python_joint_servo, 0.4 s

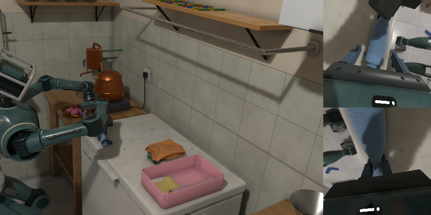R joints 107 24 -101 90 -75 85 -27, 480 -73 18, 0 1 -100, 100 2 0, 23. L joints 99 38 -88 94 -65 72 -35, 484 62 64, 0 -50 -86, -100 0 0, 86. Torso joints 238. Base. Camera -165 -1620 927, 51 77 -39, 85 -53 8
right.servo_j([1.862, 0.412, -1.769, 1.566, -1.303, 1.489, -0.477])
right.gripper.move(0.023)
left.servo_j([1.732, 0.661, -1.542, 1.637, -1.137, 1.251, -0.618])
left.gripper.move(0.086)
torso.move(0.238)
base.move(0.000, 0.000, 0.000)

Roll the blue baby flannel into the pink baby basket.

right.gripper.move(0.021)
left.servo_j([1.718, 0.661, -1.547, 1.644, -1.146, 1.238, -0.618])
